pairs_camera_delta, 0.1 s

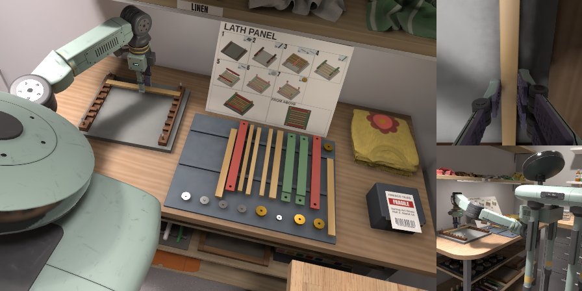R -257 -207 1213, -8 62 78, 17 -76 63, 19. Base. Camera 1682, 8 -63 -77

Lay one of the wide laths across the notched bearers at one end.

position x=+0 y=+3 z=+4 rotation rx=+0.0 ry=+0.0 rz=+0.0 grip=-10 | base forward=+0 left=+0 turn_left=+0.0
